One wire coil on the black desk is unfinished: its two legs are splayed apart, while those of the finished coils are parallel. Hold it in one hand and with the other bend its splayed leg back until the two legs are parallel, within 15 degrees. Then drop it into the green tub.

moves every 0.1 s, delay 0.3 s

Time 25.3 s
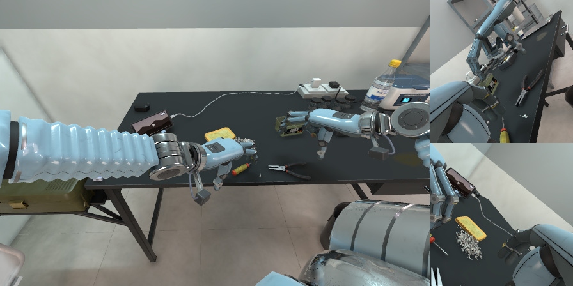C541 R562592359491599510434486574108t516523627i525655627m507655628r491562571l479560563e604576259 L512603338509599508423512437108t516477626i526345627m507345627r491437572l479439563e433522268

R503501523503511501500t499510501i500488500m500488500 L504499502t500495500i500505500m500505500
R504501529503513501500t500510500i500488500m500488500 L505500503t500495500i500505500m500505500
R504499530503513501500t500513500i500488500m500488500 L505500503t500496502i500505500m500505500
R504499530504513501500t500509500i500488500m500488500 L505500502t500496500i500505500m500505500
R504500530504514502500i501488500m500488500 L505500503t500494500i500505500m500505500
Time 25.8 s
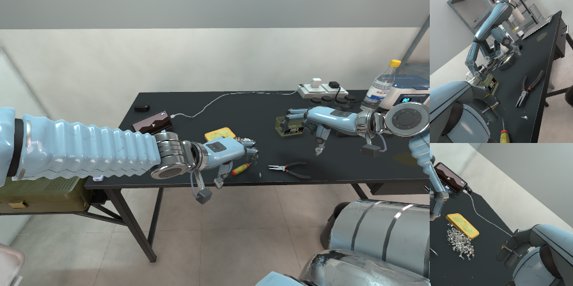C541 R563593366491599513442484580094t516532628i525643627m506643627r491563571l479560563e603577263 L513603338509599508423512437106t516472626i526351627m507350627r491437572l479439563e435521269

R503500530504514502500t500505499i501488500m500488500 L505499503i500505500m500505500
R504500530504514501500t500506500i500488500m500488500 L506499502i500505500m500505500
R504500529503514501500t500511500i500488500m500488500 L505500503i500505500m500505500
R503500528503513501500t500511500i500488500m500488500 L504500503t500497499i500505500m500505500
R502500518503508500500t500511499i500495500m500495500 L503500501t500497500i500505500m500505500
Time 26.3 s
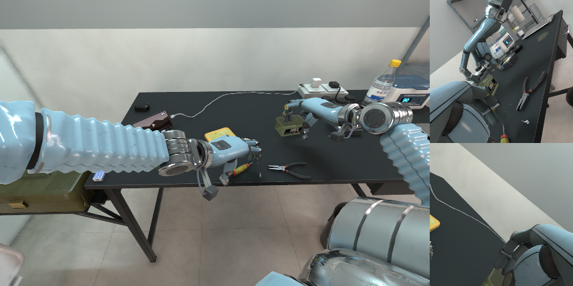C541 R565593381492598520463478590066t516543628i526625627m506626627r491563571l479560563e600581270 L516603340509599508423512437092t516466629i526358627m506358627r491437572l479439563e439520270

R501499506t500511499i500495500m500495500 Li500505500m500505500
Rt500511499 Lt500496500i500505500m500505500
Rt500505501i500499500m500499500 L500499500t500496500i500505500m500505500
Rt500502500i499497500m500497499r500501499l501500499 Lt500495500i500505500m500505500
Rt500501499i500499500m500499500r500501500l501500500 Lt500495500i500505500m500505500
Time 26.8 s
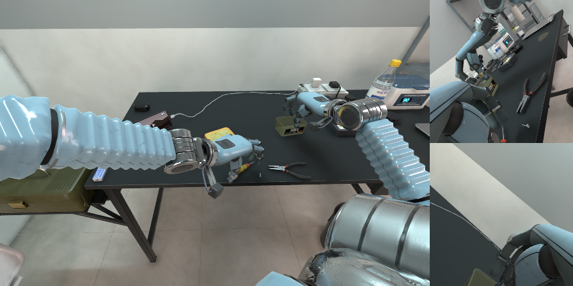C541 R567593393494597525479474594036t516559627i526611627m506612627r491563571l479560563e595585278 L518603341509599508423512437081t516463627i526366627m506366627r491437572l479439563e442519271

Rt500505500 Lt499495500i500505500m500505500
Ri500501500 Lt499495500i500505500m500505500
Lt500495500i500505500m500505500
Lt500495500i500505500m500505500
Lt500495500i500505500m500505500
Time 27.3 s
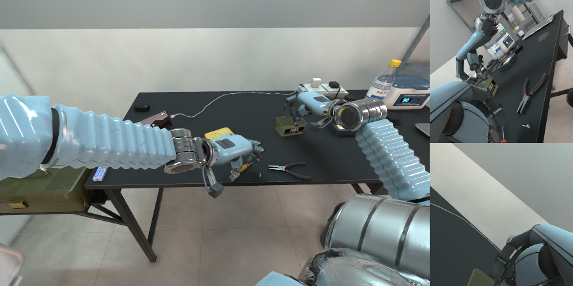C541 R567593393495597525479474594026t516566627i526608627m506608627r491563571l480560563e595585278 L518603341509599508423512437064t516454628i526374627m506374627r491437572l479439563e442519271

Lt500495500i500505500m501505500
Lt500495500i500505500m501505500
Lt500495500i500505500m500505500
Lt500495499i500505500m500505500
Lt500496499i500505500m500505500
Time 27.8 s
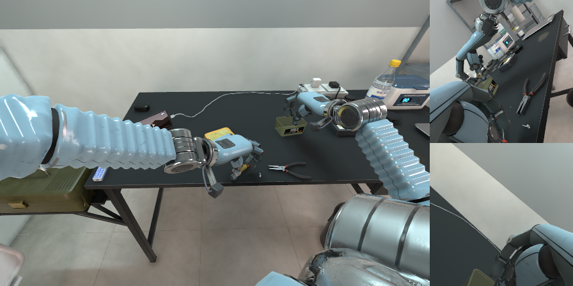C541 R567593393495597525479474594023t516569628i525609627m506609627r491563571l480560563e595585278 L518603341509599508423512437049t516447628i526382627m507382627r491437572l479439563e442519271

Lt500496499i500505500m500505500
Lt500495499i500505500m500505500
Lt500495499i500505500m500505500
Lt500495499i500505500m500505500
Lt500495502i500505500m500505500
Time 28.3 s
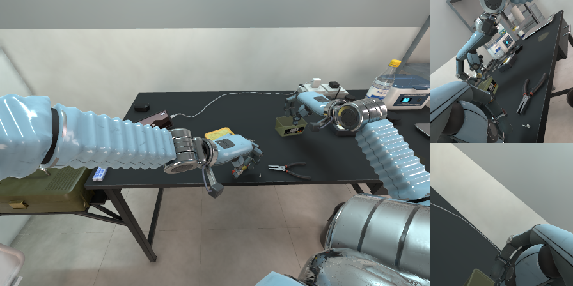C541 R567593393495597525479474594023t516569628i525609627m506609627r491563571l480560563e595585278 L518603341509599508423512437032t516438627i526390627m507389627r491437572l479439563e442519271

Lt500495500i500505500m500505500
Lt500495499i500505500m500505500
Li500505500m500505500
Li500505500m500505500
Lt499497500i500505500m500505500
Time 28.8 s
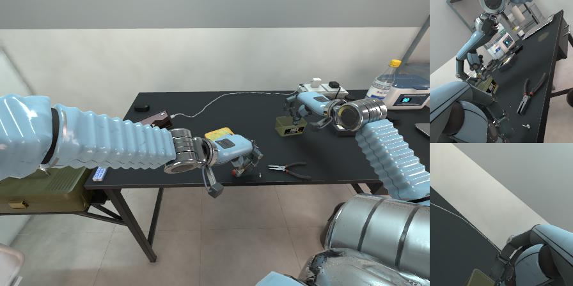C541 R567593393495597525479474594023t516569628i525609627m506609627r491563571l480560563e595585278 L518603341509599508423512437015t517429628i526398627m507397627r491437572l479439563e442519271

Lt499495500i500504500m500504500
Lm500503500
R499504500 Lt500502499
R499511500 Lt500496499
R499515499
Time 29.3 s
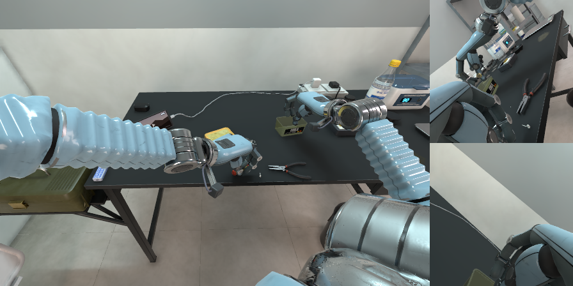C541 R567593393495597525479474594023t516569628i525609627m506609627r491563571l480560563e595585278 L518603341509599508423512437002t516423627i526406627m507405627r491437572l479439563e442519271

R500516499 Lt500497500
R500516499 Lt500496499
R499516499 Lt501498499i499502499m500502499r500500499l501500499
R499512499 Lt501493498i499504499m499504499r500500497l501500497
Lr500500496l501500496
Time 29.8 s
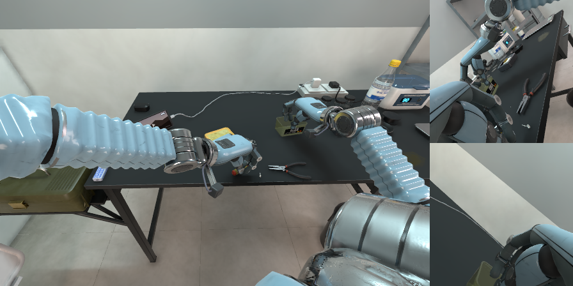C541 R566599393495597525479474594023t516569628i525609627m506609627r491563571l480560563e594588276 L518603341509599508423512437000t516419626i526407627m507407627r491437572l479439563e442519271

Lt500498500i500501500m500501500r500500496l501500496
Rt500503500i500495500m500495500 Lt501500500r499500496l501500496
Rt500505499 Lt501500500r499500496
Ri500495500m500495500 Lt500499500i500499500m500499500r499499497l500500498
Rt500502499i500495500m500495500 Lt500497499i499500500m500500499r500499500l501500500
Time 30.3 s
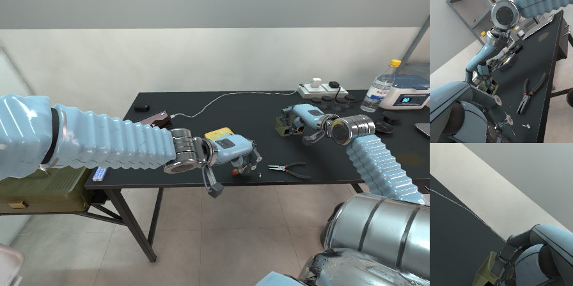C541 R566604393494597525479474594023t516569628i525609627m506609627r491563571l480560563e592590275 L518603341509599508423512437000t516417625i526408627m506408627r491438568l480439559e442519271

Ri500495500m500495500 Li500501500m500501500
Rt500507499i500495500m500495500 Lr500499500l501500500
Rt500506500i500495500m500495500 Lm500501500
Rt500503500i500495500m500495500
Ri500498500m500499500
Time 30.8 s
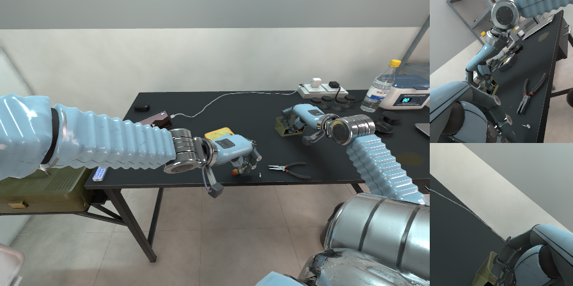C541 R566604393495597525479474594009t517575627i525600628m506600627r491563571l480560563e592590275 L518603341509599508423512437000t516417625i525407627m507407627r491438565l479439557e442519271

Rt500506498i499499499m500499499r499500499l500500499
Rt501512496i499497498m500497498r499499496l501500496
Rt501514494i499494497m500494497
Rt501512495r500500496l501500496
Rm499493497r500500496l501500497
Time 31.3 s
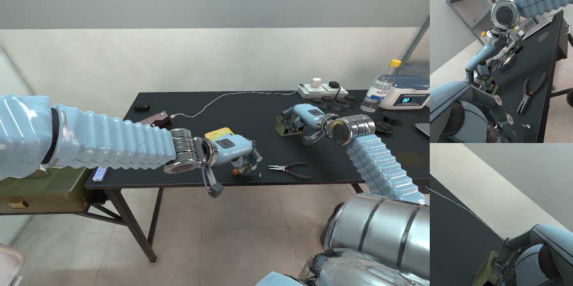C541 R566604393495597525479474594001t516579626i525596628m506596627r491563571l479560563e592590275 L518603341509599508423512437000t516417625i526407627m507407627r491437565l479439557e442519271

Ri498493498r500500496l501500497
Rr500500496l501500497
Rr500500496l500500497
hold
Rr499501497l500501497
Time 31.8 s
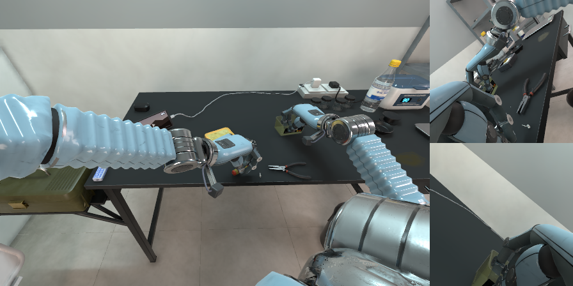C541 R566604393495597525479474594000t516582625i526596627m506596627r491562565l479561557e592590275 L518603341509599508423512437000t516417625i526407627m507407627r491437565l479439557e442519271

hold
hold
R500487499r500502498l500501498 L502500501500499500500
R499477497500499500500 L504501502
R496481484500493500500e511489492 L504501502500499500500
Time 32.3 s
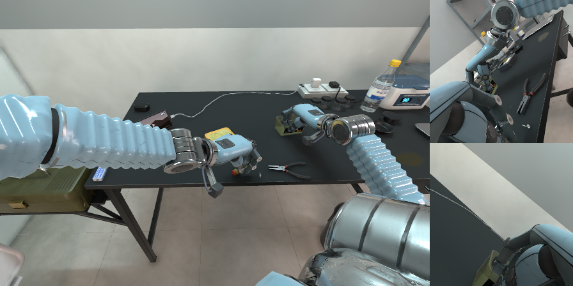C541 R566604393495597525479474594000t516582625i525596627m506596627r491562560l478562552e592590275 L518603341509599508423512437000t516417625i526407627m507407627r491437565l479439557e442519271

R495490470499487500500e515486478 L505501502
R494494462499484500500 L506501502501499500500
R494495460500482500500 L505501503
R493496460499482500500 L503502504500498499500
R494495461499482500500 L505501503
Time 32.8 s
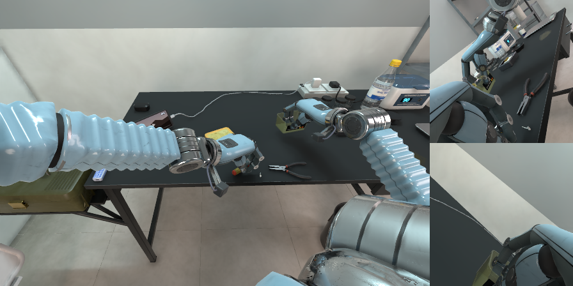C541 R565597384492597524467475591000t516582625i525596627m506596627r491564558l478563551e599583268 L520603343509599508424512436000t516417625i526407627m507407627r491437565l479439557e441525272

R493496461499482500500 L505501503500499500500
R493496460499482501500 L505501503500499500500
R493497458499482500500 L505501503500499500500e497516500
R492499455499481499500 L505501503501499500500e497517500
R491501452498481499500 L504501502501499500500e499514500
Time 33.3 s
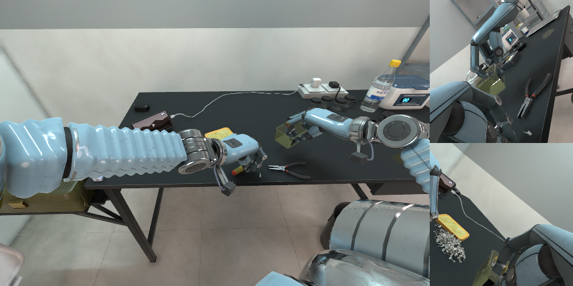C541 R561594362485597519438476575000t516582625i525596627m506596627r491564558l478563551e602578255 L523604344509599508426512434000t516417625i526407627m507407627r491437565l479439557e442529272

R491502450498482499500 L505501502500499500500e500512500
R490503449498482498500 L505501503500498500500
R490504450497482498500 L504501503
R491504450497482498500 L505501503e503511500
R492507454498483498500 L506502503500499500500
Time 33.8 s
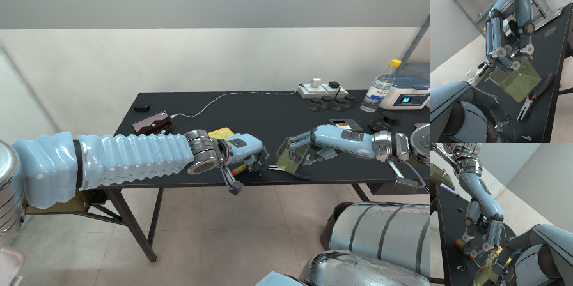C541 R556594336483598512416479550000t516582625i525596627m506596627r491564558l478563551e601576242 L526605346509599508427512432000t516417625i526407627m507407627r491437565l479439557e441537273

R494522471498486498500 L505501503
R498539490498489499500 L504501503500499500500
R499546499499491499500 L505502503500499500500
R498545500499492498500 L505502503500498499500
R493539503499494498500 L505501502
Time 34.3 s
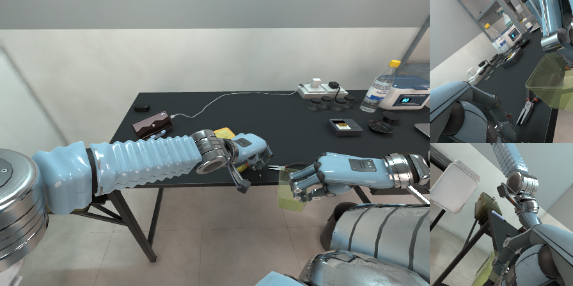C541 R552602315485599505404484524000t516582625i525596627m506596627r491564558l478563551e598578236 L528606348508599508429512431000t516417625i526407627m507407627r491437565l479439557e444541273

R489531506 L505501502501499500500
R492518504
hold
hold
hold
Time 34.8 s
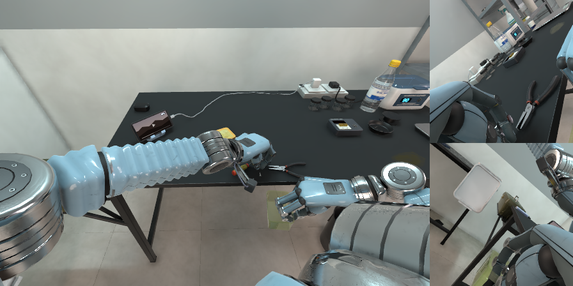C541 R549623316486599501402486514000t516582625i525596627m506596627r491564558l478563551e595585241 L531607349508599509430512429000t516417625i526407627m507407627r491437565l479439557e446543273

R494499503 L500503500
R488498506501500501500 L500507500
R486498508 L500509500
R486498508500500502500 L500508500
R486498508500500502500 L500506499
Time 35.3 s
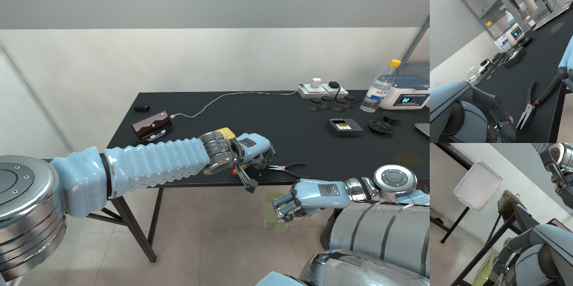C541 R548624317486599502402486515000t516582625i525596627m506596627r491564558l478563551e594586242 L531608349508599509430512429000t516417625i526407627m507407627r491437565l479439557e446544273

R487499507 L500505499
R492499504501500501500 L500503496
L500503492t501494498i499503499m499504499
L500502490t501491496i498506498m499506497r499499498l501500499
L500502490t501490496i498506498m499508497r499500497l500500497
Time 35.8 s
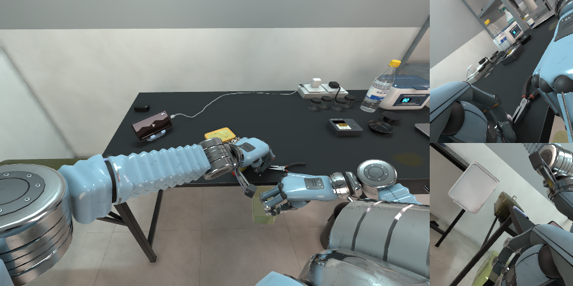C541 R540624321484599502402483514000t516582625i525596627m506596627r491564558l478563551e593589247 L531611349509599509430513429000t516417625i526407627m507407627r491437565l479439557e446547273

L500501490t500497499i499501500m500503499r499499497
L500501490t501492496i499504498m500507497r500499497l500500497
L500501490t500503501i501498500m500499500r500499502l501501502
L500501490r500500506l502501505
L500501490t502490496i498506498m499507497r500500503l501500503
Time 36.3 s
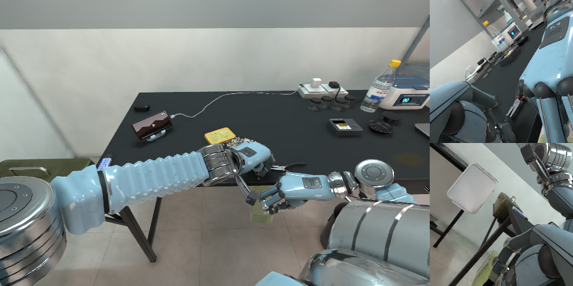C541 R539623322483598503403483514000t516582625i525596627m506596627r491564558l478563551e593590247 L532612345509599509431513429000t516414624i525409627m507407627r490437562l478438554e443550272

L500502491r499499497l501499498
L500501494r500500496l501500497
Lt500503501i500499500m500499500r500500499l501500499
Lr500500504l501501503
Lr500500506l501500505
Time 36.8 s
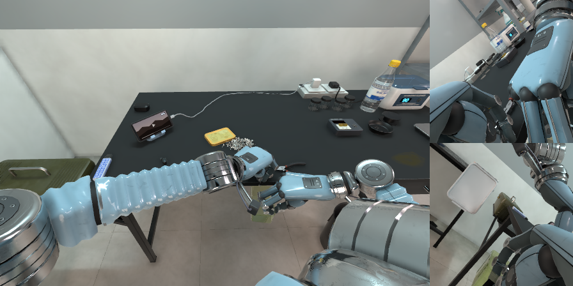C541 R539623322483598503403483514000t516582625i525596627m506596627r491564558l478563551e593590247 L532612340509599509430513429000t516413624i526408627m507407627r490436563l479438555e439554270

R502500499 L499499500t501494497i499504499m499505498r499500503l501500502
R511500493500500499500 L494490501t501498499i499501500m500501499r499500503l501500502
R521499487499500497500 L489479501t500503501i500496500m500496500r500500503l500500502
R524494485 L483475500500499500500t500513504i501483500m500484500l501500503
R523487487500500499500 L477476501500497500500t500528504i501475501m501469500r500500503
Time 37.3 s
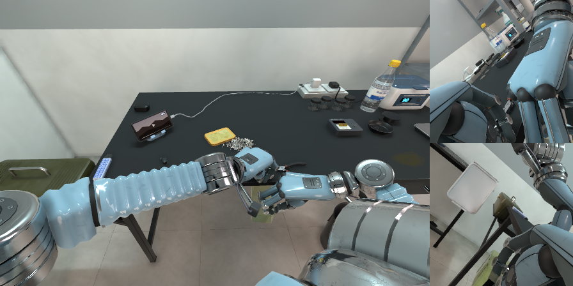C541 R540623321483598503403483514000t516582625i525596627m506596627r491564558l478563551e593589245 L531611339508599509430512429000t516414624i526407627m507407627r491437567l479439559e438552270

R516475491500502499500 L473478502500496500500t500535502i500472501m500472501l501500502e479480494
R509463494500505500500 L471478501500495500500t500524501i499477500m500478500
R504456497500507502500 L469478501499495500500i499487499
R501455501500508502500 L469478501499495500500t500504498
R502463513501511502500 L470479501500495500500t500501498
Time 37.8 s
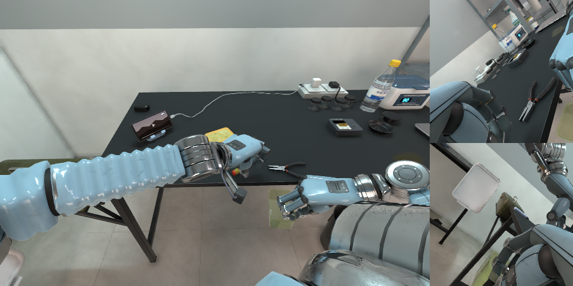C541 R551617315486599502402486516000t516582625i525596627m506596627r491564558l478563551e596582239 L521599340508599510433513427043t516439628i527381628m507378628r491437571l479439562e430544268

R504474527501514503500 L472480501500496500500t500502499
R507485540501516503500 L483488501
R509494549502517503500
R510497553502518503500 L500501500
R509497553502519503500
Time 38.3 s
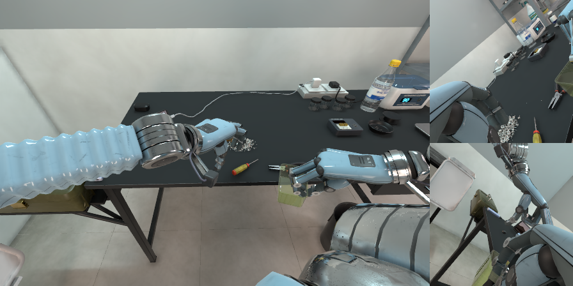C541 R553596320484598506408482534000t516582625i525596627m506596627r491564558l478563551e600575237 L504587341508599510441513421069t516454628i526368628m507368627r491437571l479439563e419535262

R509497551502519502500 L499499499500499500500
R509498548502519501500
R508501544502519500500 L500500500500500500500
R507503541502519500500t502510496m500493497r499501500
R506504540502518500500
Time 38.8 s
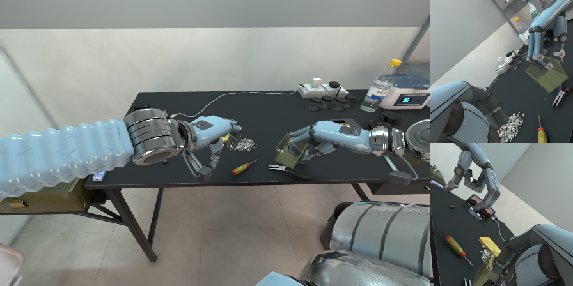C541 R558594349482597514425477562000t516582625i525596627m506596627r491564558l478563551e602577251 L503586341507599510441512420070t516454628i526368628m507368627r491437571l479439563e418534261

R506504539502518500500
R506504539502519500500
R506504538501518500500 L500500499
R506504539501518499500
R506504537502517499500
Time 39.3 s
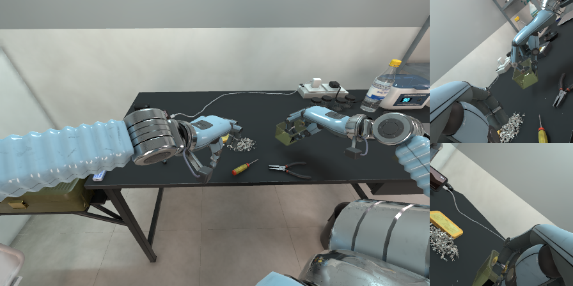C541 R563596374488597521454476585000t516582625i525596627m507596627r490565558l478563551e602579264 L503587341507599510441512420070t516454628i526368628m507368627r491437571l479439563e418534261

R503507525502512500500
R501511512501506500500
R500514504
R500514500500501499500
R500509499
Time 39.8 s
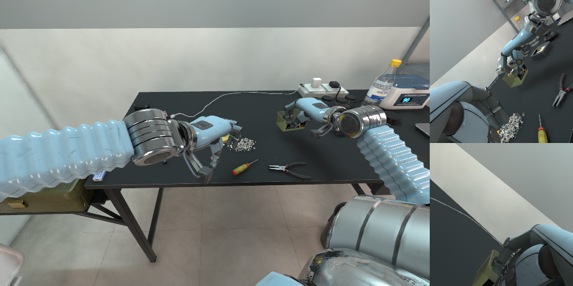C541 R566598391493597525477474594000t516582625i525596627m507596627r490565558l478563551e597584275 L503587341507599510441512420070t516454628i526368628m507368627r491437571l479439563e418534261

hold
hold
hold
Rt501505498i499496499m500496499
Rt499500500i500499500m500499500
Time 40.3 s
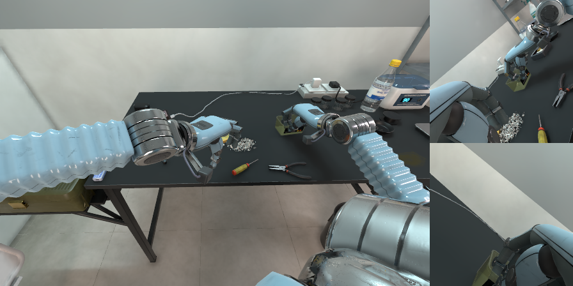C541 R566604392495597525479475595000t516582625i525596627m507596627r490565558l478563551e595587275 L503587341507599510441512420070t516454628i526368628m507368627r491437571l479439563e418534261

Rt500498500i500502500m500502500
Rt500498499i500504500m500504500
Rt501495499i501509500m500510500r500500502l500500502
Rt500491500i500509500m500510500r501496505l501498507
Ri500506500m500506500r500499508l501499505
Ri500502500m500501500r500500505l502499507
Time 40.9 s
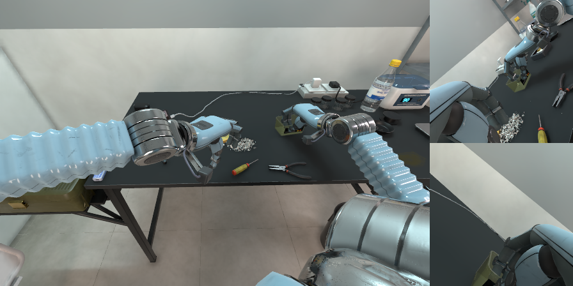C541 R566604392495597525479475595003t516580625i525599627m507599627r490565558l478563551e595587275 L503587341507599510441512420070t516454628i526368628m507368627r491437571l479439563e418534261

R500493500t500499501r500500503l502500505
R500482500r500500503l502499504
R500474498t500495503i500512500m500512500l501500502
R501472494t500486502i500517500m500517500r500500503l501500502
R502471490t500486501r500500503
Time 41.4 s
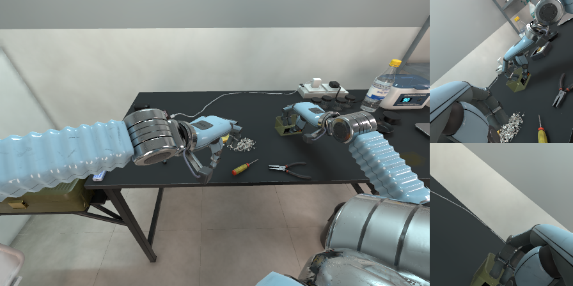C541 R566600392495597525479474594019t516571626i526607627m507607627r491562567l479561561e595586276 L503587341507599510441512420070t516454628i526368628m507368627r491437571l479439563e418534261

R503469487t500487500i500506500e507490496
R503468485t500496498r499501502
R503469484t500500498
R502476488
R500488495r500500501
